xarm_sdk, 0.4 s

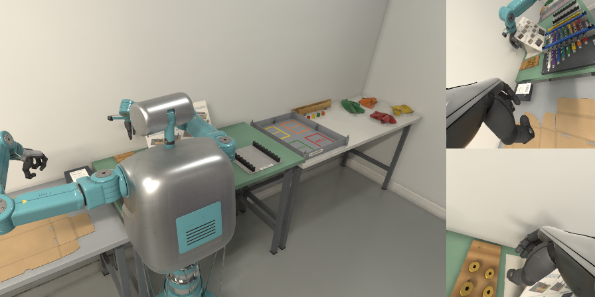R 644 -44 172, -1 -1 -100, 87 -49 0, 36, tips 16 21 124, 23 72 125, 6 72 125. L 401 419 227, 0 1 -100, -71 71 1, 16, tips 17 -25 106, 17 -69 108, 6 -43 74. Base. Camera -826 427 970, 70 -51 -50, -57 -82 5
right.set_servo_cartesian([644.1, -44.3, 171.6, -179.9, 0.5, 60.9])
right.set_gripper_position(322)
right.move_thumb(15.6, 20.8, 124.5)
right.move_index(23.5, 72.4, 125.4)
right.move_middle(6.2, 71.9, 125.3)
left.set_servo_cartesian([400.9, 419.2, 227.1, 179.6, 0.3, -135.0])
left.set_gripper_position(142)
left.move_thumb(17.5, -25.0, 106.3)
left.move_index(17.0, -68.8, 107.7)
left.move_middle(6.5, -43.2, 74.3)
base.move(0.0, 0.0, 0.0)

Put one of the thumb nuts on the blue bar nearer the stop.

right.set_servo_cartesian([646.9, -44.8, 77.6, -180.0, 0.1, 60.4])
right.set_gripper_position(280)
right.move_thumb(15.4, 22.6, 124.1)
right.move_index(23.6, 71.2, 124.9)
right.move_middle(6.2, 71.8, 124.8)
left.set_servo_cartesian([400.8, 418.6, 227.8, 179.6, 0.3, -135.0])
left.set_gripper_position(140)
left.move_thumb(17.5, -24.8, 106.3)
left.move_index(16.9, -68.9, 107.6)
left.move_middle(6.5, -43.2, 74.4)
base.move(-0.2, -0.2, 0.0)
